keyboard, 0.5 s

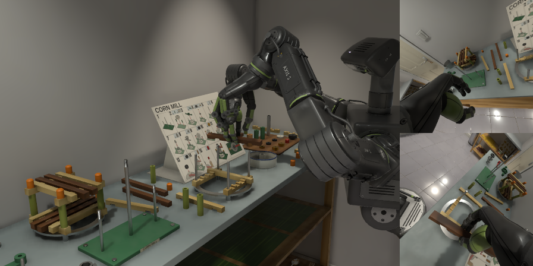R 117 374 1322, 18 96 24, -54 29 -79, 14, tips 15 31 124, 24 59 125, 6 60 125, -10 42 57, -22 41 51. L 84 237 946, 1 100 -1, 98 -1 -19, 33, tips 15 -23 125, 24 -71 125, 6 -71 125, -10 -40 66, -22 -39 59. Base. Camera 545, -1 26 97, 100 2 0

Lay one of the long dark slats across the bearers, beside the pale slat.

R> a28 f45 s42 i4 e2 l3 x13
